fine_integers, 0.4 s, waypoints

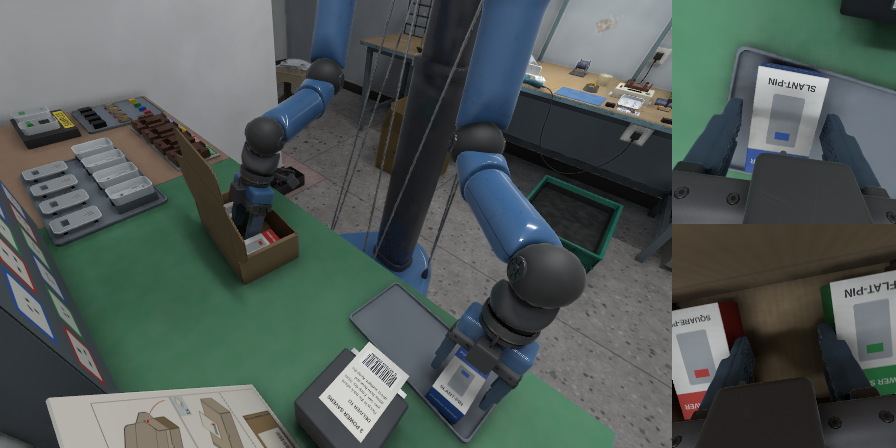R 527 8 43, 35 0 -94, 0 -100 0, 60. L 409 518 52, 21 2 -98, 11 -99 0, 72. Base. Camera 708 524 542, -49 -55 -67, -78 62 6
52682,761,4299,30921,-56,5515,5980,40948,51788,5238,-31086,-1727,-3281,7232,0,0,0

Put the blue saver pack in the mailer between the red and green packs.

52604,772,4291,30903,-39,5499,5372,40961,51834,4334,-31088,-1727,-3278,6700,0,3,2
